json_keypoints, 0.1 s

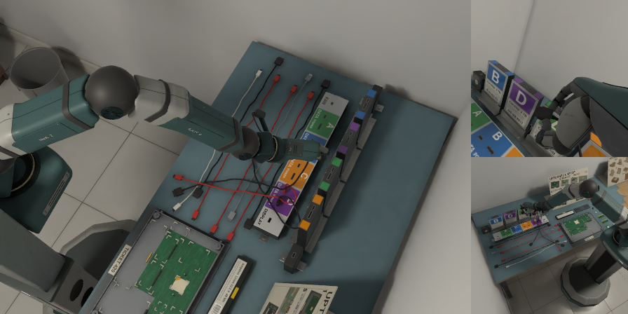R 427 -614 171, 37 -16 -91, 15 -96 23, 9, tips 17 30 107, 18 63 108, 6 46 62. Base. Camera -198 -755 1431, 39 23 -89, 38 -92 -7
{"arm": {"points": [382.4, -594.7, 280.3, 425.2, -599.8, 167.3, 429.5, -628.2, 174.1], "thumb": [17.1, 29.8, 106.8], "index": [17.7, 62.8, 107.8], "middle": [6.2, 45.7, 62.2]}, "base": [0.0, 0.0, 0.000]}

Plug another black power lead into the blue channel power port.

{"arm": {"points": [380.2, -572.1, 281.8, 412.6, -585.2, 166.5, 417.8, -603.7, 171.8], "thumb": [17.5, 34.9, 104.7], "index": [18.9, 55.7, 104.6]}, "base": [-0.2, 0.0, 0.000]}
